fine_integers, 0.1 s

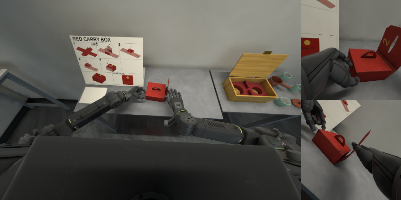R 379 -109 834, 37 5 -93, 92 12 37, 25, tips 47 87 63, 22 121 81, 4 128 86, -15 121 82, -33 103 71. L 443 56 830, 0 -79 -62, -100 -1 1, 21, tips 12 -16 104, 12 -63 105, 5 -37 62, -8 -34 56, -18 -33 50. Base. Camera 117 3 1377, 47 2 -88, 4 -100 0
37921,-10922,83442,18853,21517,4114,2483,4698,8714,6261,2234,12071,8104,422,12844,8574,-1451,12137,8193,-3343,10330,7138,44350,5615,83009,16896,-16709,8146,2068,1236,-1647,10411,1247,-6280,10507,529,-3670,6243,-795,-3389,5561,-1812,-3257,4994,0,0,0

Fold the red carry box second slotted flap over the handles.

38308,-7406,83335,18851,21510,4140,2517,4655,8727,6270,2165,12072,8116,500,12853,8517,-1481,12071,8234,-3327,10327,7136,44260,5629,82640,16886,-16758,8201,2103,1285,-1596,10397,1245,-6248,10504,524,-3688,6189,-796,-3396,5491,-1797,-3302,4963,-13,0,2
